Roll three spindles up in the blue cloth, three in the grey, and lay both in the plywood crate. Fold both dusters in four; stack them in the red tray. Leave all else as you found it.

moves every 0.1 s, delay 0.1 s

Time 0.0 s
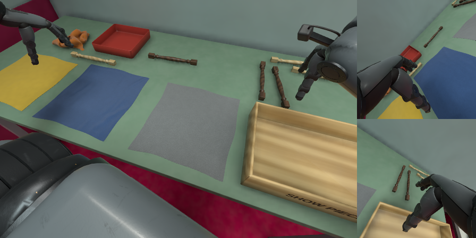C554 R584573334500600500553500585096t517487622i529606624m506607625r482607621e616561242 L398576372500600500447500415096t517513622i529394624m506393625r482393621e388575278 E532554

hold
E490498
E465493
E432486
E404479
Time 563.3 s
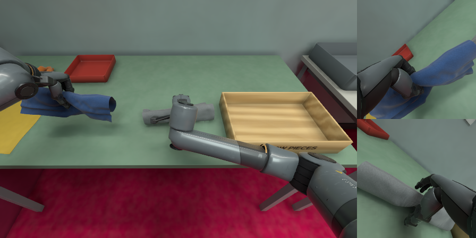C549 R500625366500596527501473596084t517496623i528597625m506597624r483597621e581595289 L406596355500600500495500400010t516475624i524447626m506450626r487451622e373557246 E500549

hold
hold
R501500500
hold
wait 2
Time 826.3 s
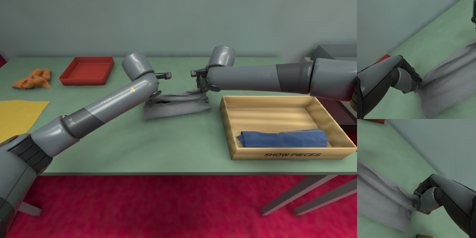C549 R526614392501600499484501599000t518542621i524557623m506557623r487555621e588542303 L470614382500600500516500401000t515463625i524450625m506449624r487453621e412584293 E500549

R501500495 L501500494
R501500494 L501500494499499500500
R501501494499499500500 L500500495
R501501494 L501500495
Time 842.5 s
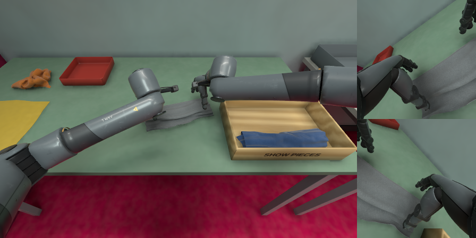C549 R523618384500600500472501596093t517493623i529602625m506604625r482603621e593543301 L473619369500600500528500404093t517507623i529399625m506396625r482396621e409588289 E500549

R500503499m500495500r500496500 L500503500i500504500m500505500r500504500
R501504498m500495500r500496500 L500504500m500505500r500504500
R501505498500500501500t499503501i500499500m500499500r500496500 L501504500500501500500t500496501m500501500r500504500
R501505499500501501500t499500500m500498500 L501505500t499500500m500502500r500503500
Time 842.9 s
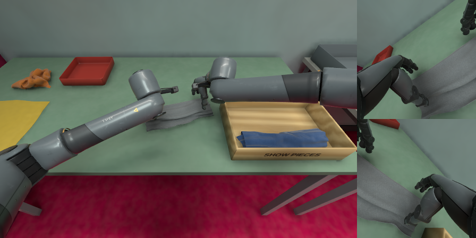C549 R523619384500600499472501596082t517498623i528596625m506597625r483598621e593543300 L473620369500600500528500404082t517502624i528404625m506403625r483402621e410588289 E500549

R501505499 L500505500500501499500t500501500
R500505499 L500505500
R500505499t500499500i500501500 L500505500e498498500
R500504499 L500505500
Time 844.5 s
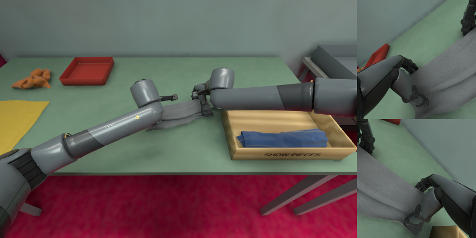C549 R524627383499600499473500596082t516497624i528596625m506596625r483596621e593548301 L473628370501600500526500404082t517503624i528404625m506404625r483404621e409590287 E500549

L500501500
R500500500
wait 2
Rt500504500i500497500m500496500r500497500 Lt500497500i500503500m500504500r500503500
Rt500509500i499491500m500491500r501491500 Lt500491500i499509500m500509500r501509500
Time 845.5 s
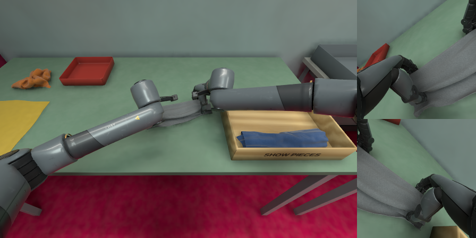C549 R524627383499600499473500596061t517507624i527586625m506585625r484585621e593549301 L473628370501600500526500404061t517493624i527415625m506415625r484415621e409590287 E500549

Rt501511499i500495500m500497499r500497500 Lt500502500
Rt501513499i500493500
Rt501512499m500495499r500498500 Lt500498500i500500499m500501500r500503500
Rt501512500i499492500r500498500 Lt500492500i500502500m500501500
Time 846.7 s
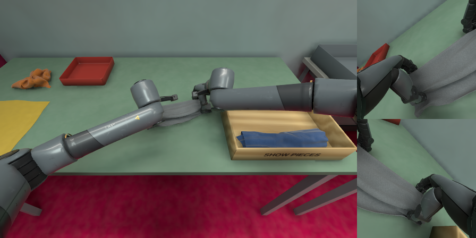C549 R524627383499600500473500596059t517510624i527586625m506585624r485579621e593549301 L473628370501600500526500404059t517492623i527417625m506416625r485422621e409590287 E500549

hold
hold
Lt501486500r500501500
hold
hold
hold
hold
hold
hold
hold
L500500500
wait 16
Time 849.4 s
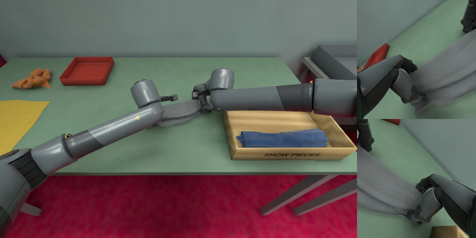C549 R524627383500600500473500596059t516510623i527586625m506585625r485579621e593549301 L473628370501600500526500404059t517492624i527417624m506417625r485424621e409590287 E500549

R500500500
R500499500 L500499500
R500497500 L500497500
R500495500 L500495500
R500493500 L500493500
R500492500 L500492500
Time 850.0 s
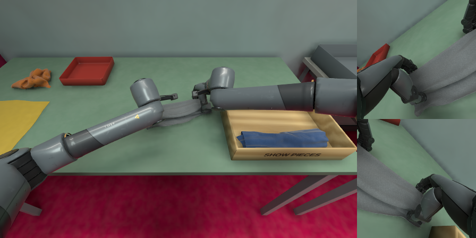C549 R524626383499600500473500596059t517510623i527586625m506585625r485579621e593548300 L473627369501600500526500404059t517492624i527417624m506417625r485424621e409590287 E500549

R501491500 L501491499
R501490499 L501490499
R501488498 L501488499
R501487498e502489498 L501487498
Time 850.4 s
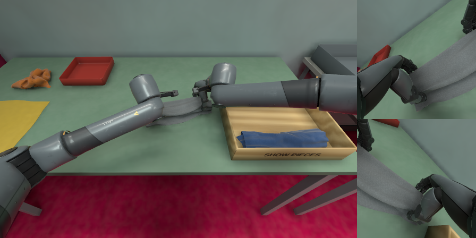C549 R524622383499600500473500596059t516510623i527586625m506585625r485579621e594546300 L474623369501600500526500404059t517492624i527417624m506417625r485424621e409589288 E500549

R502486499 L502486498
R502485498 L502485498
R502484498 L502485498
R503484498 L503484497
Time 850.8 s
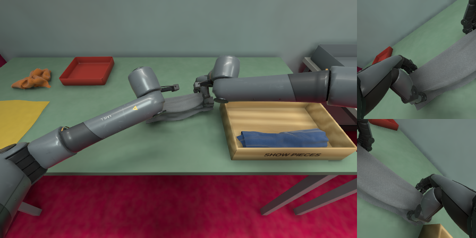C549 R525616382499600500473500596059t516510623i527586625m506585625r485579621e595542299 L474616369501600500526500404059t517492624i527417624m506417625r485424621e409587289 E500549

R504484497 L504483497
R504482497 L504483497e501492506
R505481497 L505481497
R505481496 L505480496
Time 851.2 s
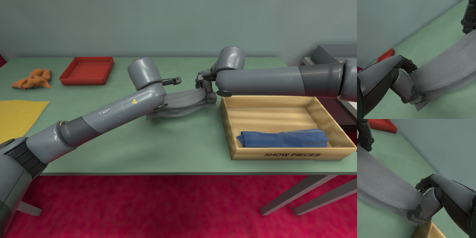C549 R526609381499600500473500596059t516510623i527586625m506585625r485579621e597538297 L476609367501600500527500404059t516492624i527417624m506417625r485424621e410585291 E500549

R506480496 L505480496
R506480496 L505481496
R505482497 L505483496
R505485498 L504484497
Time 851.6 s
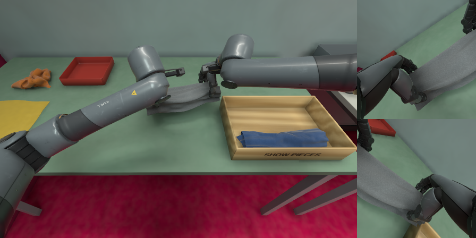C549 R529600379499600500473500596059t517510623i527586625m506585625r485579621e600534294 L478601366501600500527500404059t517492624i527417624m506417625r485424621e411582294 E500549

R503489498 L503489498
R502493499 L502494499
L501497499
hold
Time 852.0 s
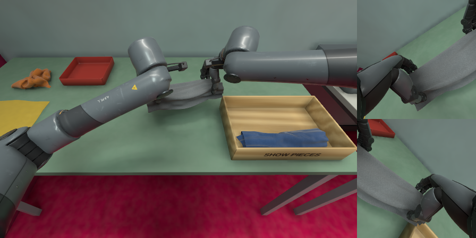C549 R530596379499600500473500596059t517510623i527586625m506585625r485579621e601532292 L480597365501600500527500404059t517492624i527417624m506417625r485424621e413581295 E500549

R500499500
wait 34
B500500499
B500500497
B500500494
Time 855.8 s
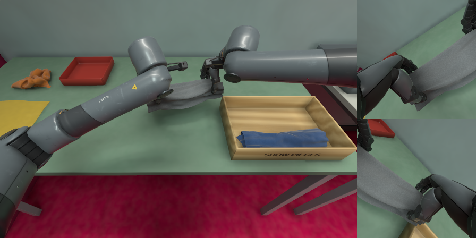C549 R530596379499600500473500596059t516510623i527586625m506585625r485579621e601532292 L480597365501600500527500404059t517492624i527417624m506417625r485424621e413581295 E500549

L500499500 B500500491
B500500488
B500500486
B500500485
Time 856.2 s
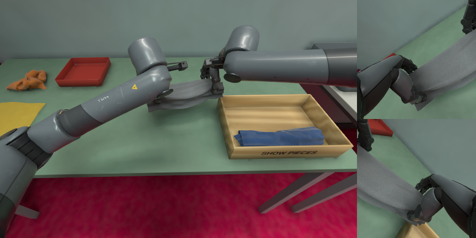C549 R530596379499600500473500596059t516510623i527586625m506585625r485579621e601532292 L480597365501600500527500404059t517492624i527417624m506417625r485424621e413581295 E500549

B500500485
B500500484
B500500483
B500500483
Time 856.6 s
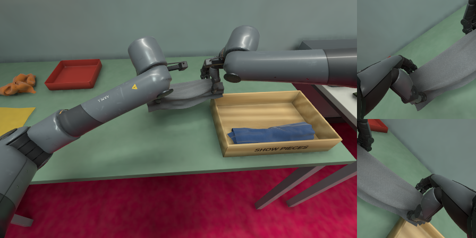C549 R530596379499600500473500596059t516510623i527586625m506585625r485579621e601532292 L480597365501600500527500404059t517492624i527417624m506417625r485424621e413581295 E500549

B500500484
B500500485
B500500486
B500500488
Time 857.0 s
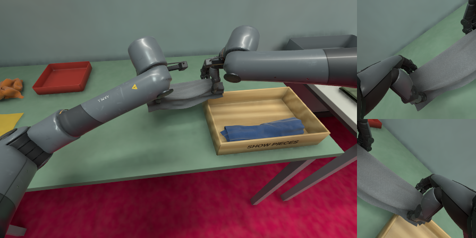C549 R530596379499600500473500596059t516510623i527586625m506585625r485579621e601532292 L480596365501600500527500404059t517492624i527417624m506417625r485424621e413581295 E500549

B500500490
B500500492
B500500494
hold
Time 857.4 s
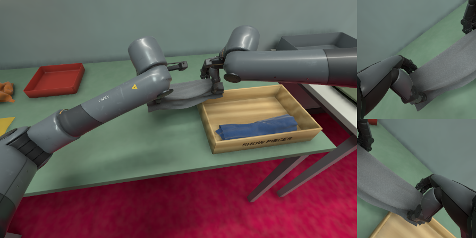C549 R530596379499600500473500596059t516510623i527586625m506585625r485579621e601532292 L480596365501600500527500404059t517492624i527417624m506417625r485424621e413581295 E500549

B500500499
B500500498
B500500496
B500500494
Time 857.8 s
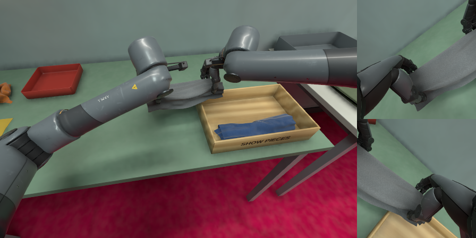C549 R530596379499600500473500596059t516510623i527586625m506585625r485579621e601532292 L480597365501600500527500404059t517492624i527417624m506417625r485424621e413581295 E500549

B500500492
B500500490
B500500488
B500500487
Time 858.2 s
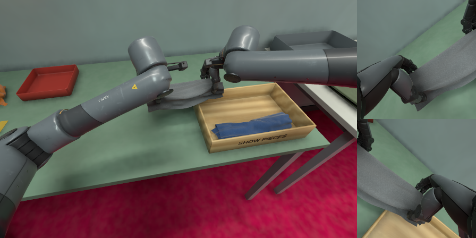C549 R530596379499600500473500596059t516510623i527586625m506585625r485579621e601532292 L480597365501600500527500404059t517492624i527417624m506417625r485424621e413581295 E500549

B500500486
B500500485
B500500484
B500500483
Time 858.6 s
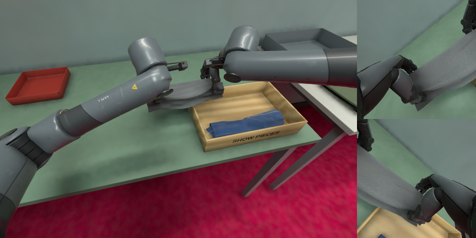C549 R530596379499600500473500596059t516510623i527586625m506585625r485579621e601532292 L480597365501600500527500404059t517492624i527417624m506417625r485424621e413581295 E500549

B500500483
B500500483
B500500483
B500500483
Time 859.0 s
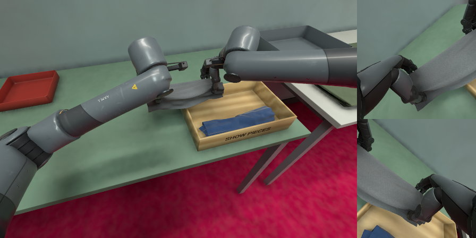C549 R530596379499600500473500596059t516510623i527586625m506585625r485579621e601532292 L480597365501600500527500404059t517492624i527417624m506417625r485424621e413581295 E500549

B500500484
B500500485
B500500486
B500500488
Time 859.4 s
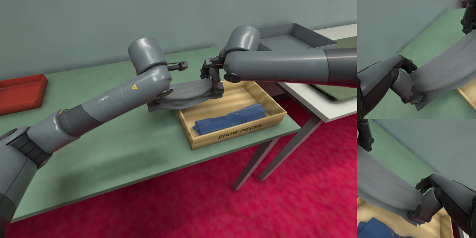C549 R530596379499600500473500596059t516510623i527586625m506585625r485579621e601532292 L480596365501600500527500404059t517492624i527417624m506417625r485424621e413581295 E500549

B500500489
B500500491
B500500493
B500500495
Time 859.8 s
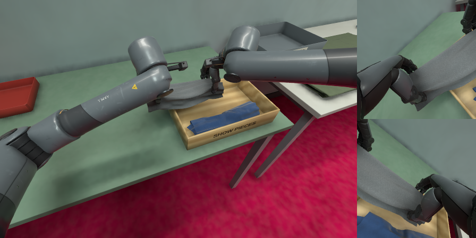C549 R530596379499600500473500596059t516510623i527586625m506585625r485579621e601532292 L480596365501600500527500404059t517492624i527417624m506417625r485424621e413581295 E500549

B500500496
hold
B500500497
B500500494
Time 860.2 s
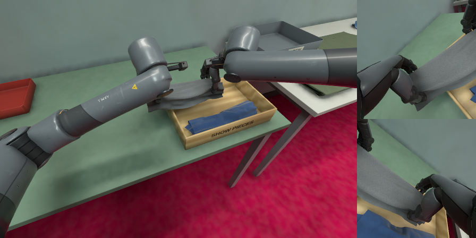C549 R530596379499600500473500596059t516510623i527586625m506585625r485579621e601532292 L480596365501600500527500404059t517492624i527417624m506417625r485424621e413581295 E500549

B500500493
hold
hold
hold
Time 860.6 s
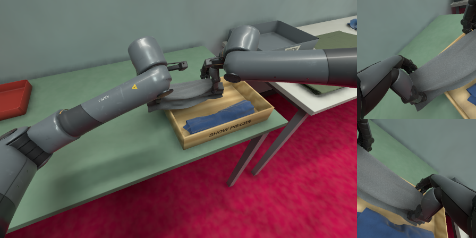C549 R530596379499600500473500596059t516510623i527586625m506585625r485579621e601532292 L480596365501600500527500404059t517492624i527417624m506417625r485424621e413581295 E500549

B500500500
hold
hold
hold
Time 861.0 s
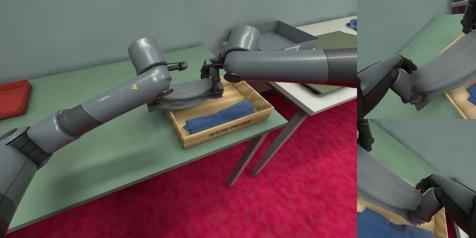C549 R530596379499600500473500596059t516510623i527586625m506585625r485579621e601532292 L480597365501600500527500404059t517492624i527417624m506417625r485424621e413581295 E500549

hold
hold
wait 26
R502499501 L502499501
R504499503501500500500 L504499502501499500500
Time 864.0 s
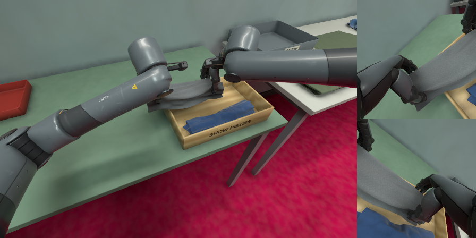C549 R530596379499600500473500596059t516510623i527586625m506585625r485579621e601532292 L480596365501600500527500404059t517492624i527417624m506417625r485424621e413581295 E500549

R507499506503499501500 L508499504502499501500
R511499508503499501500 L511499505503499501500
R513498510504498501500 L514498507504498501500
R515498512504498502500 L516498509504498501500
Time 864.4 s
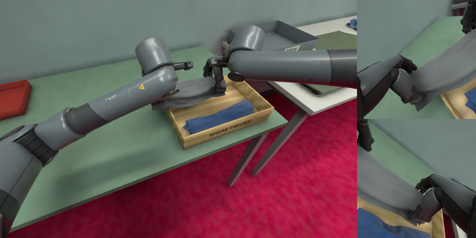C549 R534596382499600503472497596059t516510623i527586625m506585625r485579621e602533292 L484596367500600503528503404059t517492624i527417624m506417625r485424621e416580297 E500549

R515498512504498502500 L516498509504498501500
R515498513505498501500 L517498509505498501500
R515499512505498501500 L516499509505498502500
R515499512505498502500 L516499509505498502500
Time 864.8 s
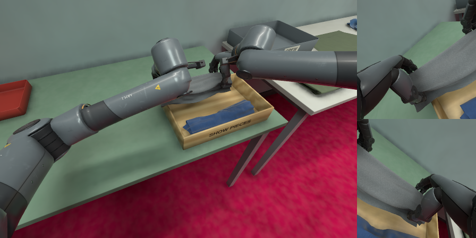C549 R540595388497600509468490594059t516510623i527586625m506585625r485579621e604534290 L491595372498600509531510405059t516492624i527417624m506417625r485424621e423579301 E500549

R515500513505498502500 L516500509505497501500
R514501514506498502500 L516501509506498501500
R514502513507498503500 L515502510506498502500
R513502513507498503500 L514503510507498503500
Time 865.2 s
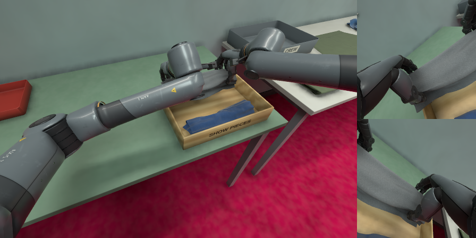C549 R546595394493598517466482592059t516510623i527586625m506585625r485579621e606536289 L497596376495598517534518407059t516492624i527417624m506417625r485424621e430578303 E500549

R513504513507498502500 L514504509507498502500
R512505513507498502500 L513505509507498502500
R510507511507499503500 L511508508507498502500
R508509509507499503500 L509510507507498502500e509498502
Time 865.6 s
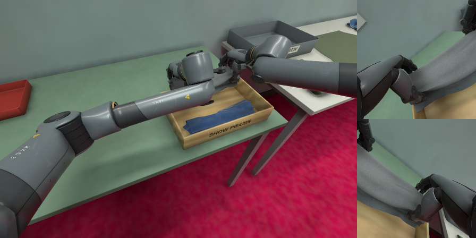C549 R552597400489596526464472589059t516510623i527586625m506585625r485579621e607540288 L503598381490596526535528411059t516493624i527417624m506417625r485424621e436577305 E500549

R506511506506499503500 L506512504506499502500
R504511504505500503500 L504511502505500502500
R501509501504500502500 L501510501503500501500
R501506500 L500506501502500501500
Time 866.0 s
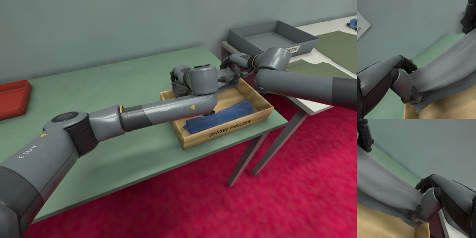C549 R554602403486593533464464586059t516510623i527586625m506585625r485579621e608546287 L506603383487593534535536414059t516493624i527417624m506417625r485424621e439578305 E500549

hold
R500500500
hold
hold
hold
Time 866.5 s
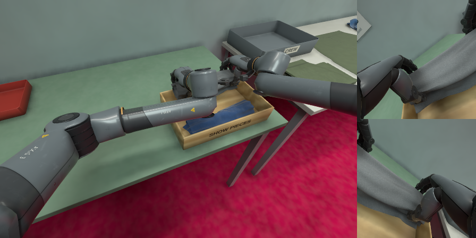C549 R554603403485593534464463586059t516510623i527586625m506585625r485579621e609549287 L506604383487593535535537414059t516493624i527417624m506417625r485424621e439578305 E500549

L500500499
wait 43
R500500500 L500500500
R500501500501500501500 L500501500
R500503499 L500503500501499501500
R500505499502500501500 L500505499502499501500
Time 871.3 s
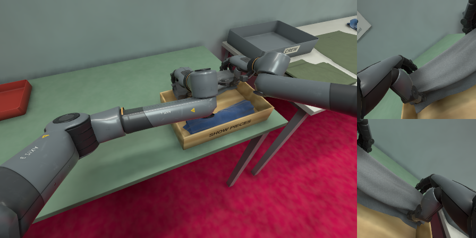C549 R554604403485593535464462585059t516510623i527586625m506585625r485579621e609550287 L506604383486593535535537414059t516493624i527417624m506417625r485424621e439578305 E500549

R500504500 L500505499502500500500
R500505499502500501500 L500506499502500500500
R499504500 L499505499502500501500
R500506500502500501500 L500505499
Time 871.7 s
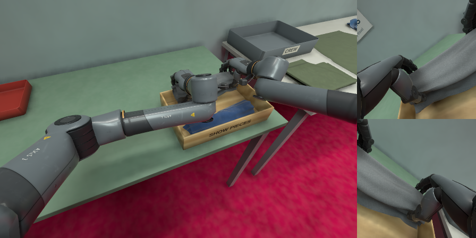C549 R554607403484592537465460584059t516510623i527586625m506585625r485579621e610554286 L506607383485592537535540415059t516493624i527417624m506417625r485424621e440580304 E500549

R500505500502500501500 L500505500502500501500
R500506499502500501500 L500506499
R500504499502500501500 L500505499
R500505499502500501500 L500505499502499500500
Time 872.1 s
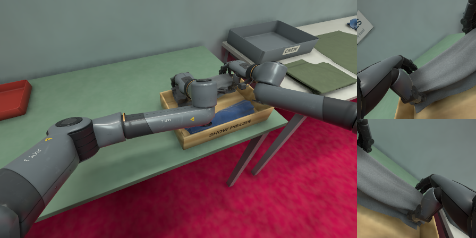C549 R554609403483591539465457583059t516510623i527586625m506585625r485579621e610558285 L506609383484591539535542416059t516493624i527417624m506417625r485424621e439581304 E500549

R500505500 L500505500502499501500
R500505500502500501500 L500506500502500501500
R500505500 L500505500
R499505499 L499505499
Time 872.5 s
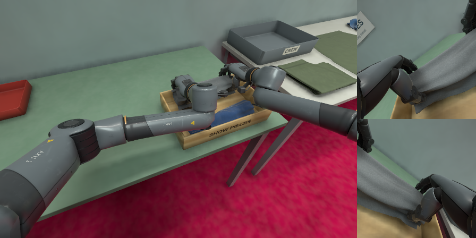C549 R554611403482589541465455582059t516510623i527586625m506585625r485579621e610562284 L506612383484590541534544417059t516493624i527417624m506417625r485424621e440582303 E500549

R499505499501500501500 L500505499501500501500
R500505499 L500506499
R500505500501500500500 L500505500501500500500
R500504500 L500505500
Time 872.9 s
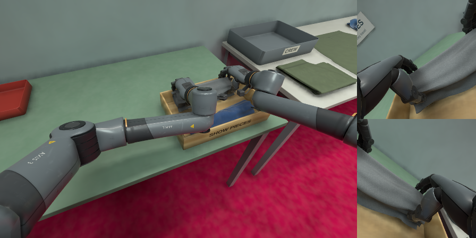C549 R554614403482589542466454582059t516510623i527586625m506585625r485579621e609566284 L506614383483589542534545418059t516493624i527417624m506417625r485424621e440583303 E500549

R500505499 L500505500
R500506499501500501500 L500505499501500500500
R500505500 L500505499
R500505500 L500505500
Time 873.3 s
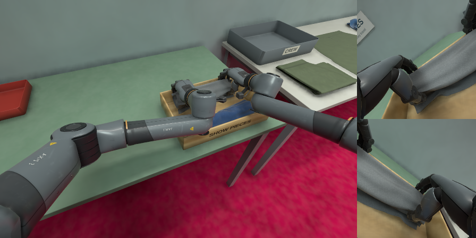C549 R554617403481589542466454582059t516510623i527586625m506585625r485579621e609569283 L506617383483589543534546418059t516493624i527417624m506417625r485424621e440584302 E500549

R500505500501500500500 L500505500
R500505499 L500505499501499501500
R500503499 L500504499
R500502500 L500503500
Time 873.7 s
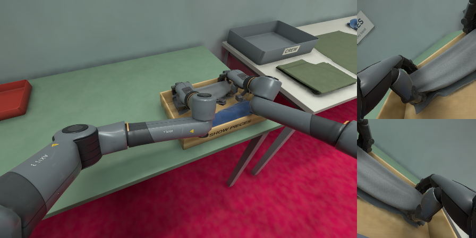C549 R554619402481588543466453581059t516510623i527586625m506585625r485579621e608571283 L506619383482588543534547418059t516493624i527417624m506417625r485424621e441585302 E500549

hold
hold
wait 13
L500499500
R500498500 L499498500e498496502
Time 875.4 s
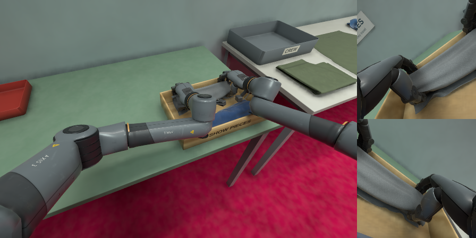C549 R554619403481588543466453581059t516510623i527586625m506585625r485579621e608572283 L506620383482588543534547419059t516493624i527417624m506417625r485424621e441585301 E500549

R499496500 L499497500
R499495501 L499496501
R500494501 L500494501
R500494501 L500493501500501500500
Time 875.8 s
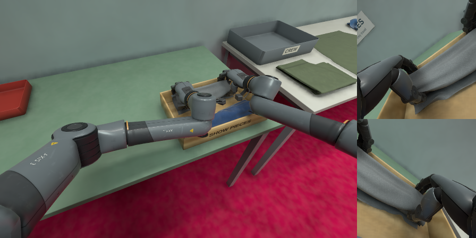C549 R554618403481588543466453581059t516510623i527586625m506585625r485579621e608571283 L505618383482588543534547419059t516493624i527417624m506417625r485424621e440584302 E500549

R499494501 L499494501
R499495500 L499495501
R499496500500501500500 L500496500
L500497500
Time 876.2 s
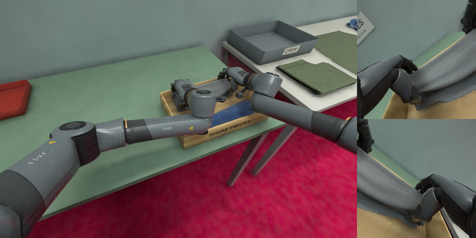C549 R554616403482588543466453581059t516510623i527586625m506585625r485579621e608569284 L505616384483589543534546418059t516493624i527417624m506417625r485424621e440583302 E500549

R500498500
hold
hold
hold
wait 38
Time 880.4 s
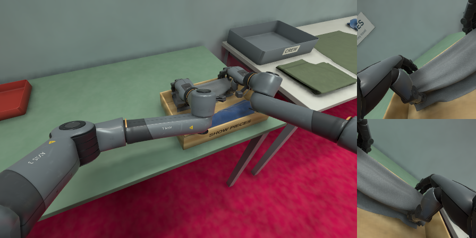C549 R554615403482588543466453582059t516510623i527586625m506585625r485579621e608569284 L505616384483589543534546418059t516493624i527417624m506417625r485424621e440583303 E500549

L500499500
R499499500
R499497500 L500497500
R499496501 L499496501
R499495501 L499495502501500499500
R499495501501499501500 L499495502
R499495501 L500496501
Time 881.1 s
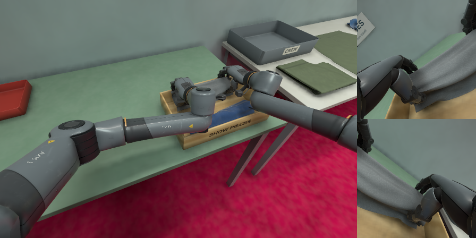C549 R553614404482588543466453582059t516510623i527586625m506585625r485579621e608568284 L505614384483589543534547418059t516493624i527417624m506417625r485424621e439582303 E500549

R499496501 L500496501
R499497501
R499498500 L500498500
hold
